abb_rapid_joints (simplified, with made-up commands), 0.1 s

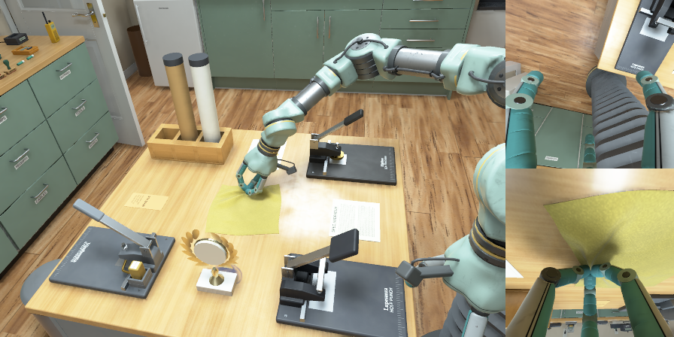R joints 14 84 -39 84 -126 50 153, 413 -673 14, 36 -23 -90, 88 42 24, 0, tips 0 -7 143, 6 5 143, -5 3 142. L joints 106 12 -93 97 -108 107 -40, 454 -11 268, 0 0 -100, 0 -100 0, 142, tips 0 82 147, 71 -41 147, -71 -41 147. Torso joints 480. Camera 795 100 756, -37 -70 -61, -85 52 -8
T_ROB_R: MoveAbsJ [13.7,83.8,-39.3,84.2,-125.9,50.5,153.1], v10, fine, tool0;
T_ROB_R: g_MoveTo 0.0;
T_ROB_R: Set_thumb [0.0,-7.1,142.7];
T_ROB_R: Set_index [6.1,5.2,143.1];
T_ROB_R: Set_middle [-4.5,2.9,142.4];
T_ROB_L: MoveAbsJ [106.4,12.3,-93.5,96.6,-108.3,107.1,-40.4], v10, fine, tool0;
T_ROB_L: g_MoveTo 142.1;
T_ROB_L: Set_thumb [0.0,82.0,146.6];
T_ROB_L: Set_index [71.1,-41.0,146.5];
T_ROB_L: Set_middle [-71.1,-41.0,146.5];
Set_torso [479.9];

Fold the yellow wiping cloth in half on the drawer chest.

T_ROB_R: MoveAbsJ [14.3,84.4,-39.0,85.4,-126.3,51.8,153.3], v50, fine, tool0;
T_ROB_R: g_MoveTo 2.7;
T_ROB_R: Set_thumb [0.0,1.9,138.7];
T_ROB_R: Set_index [-6.9,-3.8,134.1];
T_ROB_R: Set_middle [7.5,-4.1,134.4];
T_ROB_L: MoveAbsJ [106.5,12.4,-93.4,96.8,-108.3,107.1,-40.3], v10, fine, tool0;
